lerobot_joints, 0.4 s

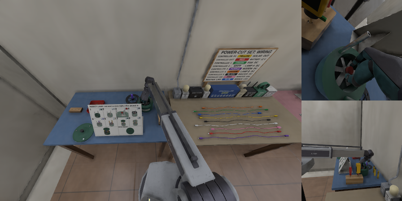R joints -30 81 325 23 -104 -151, 648 424 86, 11 17 -98, -99 2 -11, 8, tips 15 28 122, 15 67 123, 7 36 87, -9 31 78, -18 32 70. Torso joints 717. Base. Camera 29 192 893, 62 17 -77, 27 -96 0
{"j1.pos": -30.3, "j2.pos": 81.4, "j3.pos": 325.4, "j4.pos": 23.5, "j5.pos": -103.7, "j6.pos": -151.1, "grip.pos": 9, "thumb_x.pos": 15.1, "thumb_y.pos": 28.2, "thumb_z.pos": 122.5, "index_x.pos": 15.4, "index_y.pos": 66.9, "index_z.pos": 122.8, "middle_x.pos": 6.6, "middle_y.pos": 36.3, "middle_z.pos": 87.0, "ring_x.pos": -8.7, "ring_y.pos": 31.2, "ring_z.pos": 78.2, "little_x.pos": -18.3, "little_y.pos": 32.3, "little_z.pos": 70.2, "t1.pos": 716.7, "forward.pos": 0.0, "left.pos": 0.0, "turn_left.pos": 0.0}

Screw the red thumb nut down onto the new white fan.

{"j1.pos": -30.3, "j2.pos": 81.4, "j3.pos": 325.5, "j4.pos": 23.5, "j5.pos": -103.8, "j6.pos": -151.0, "grip.pos": 0, "thumb_x.pos": 15.6, "thumb_y.pos": 36.3, "thumb_z.pos": 120.0, "index_x.pos": 16.4, "index_y.pos": 59.4, "index_z.pos": 121.6, "middle_x.pos": 6.6, "middle_y.pos": 35.8, "middle_z.pos": 84.5, "ring_x.pos": -8.7, "ring_y.pos": 30.6, "ring_z.pos": 75.9, "little_x.pos": -17.7, "little_y.pos": 32.3, "little_z.pos": 70.0, "t1.pos": 716.7, "forward.pos": 0.0, "left.pos": 0.0, "turn_left.pos": 0.0}
